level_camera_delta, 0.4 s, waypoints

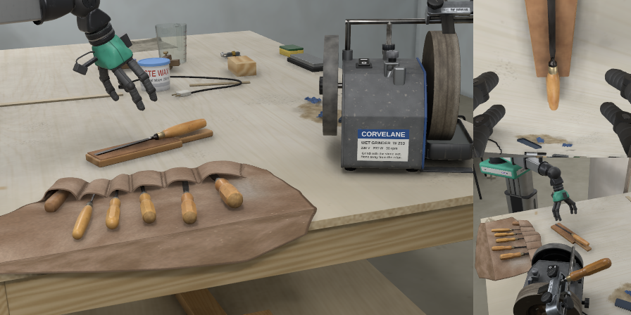R -247 368 1533, 32 91 25, -61 0 79, 99, tips 18 -58 147, 18 58 147, -18 58 147, -18 -57 147. Camera 506, -1 32 95, 100 3 0

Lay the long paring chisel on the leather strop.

done
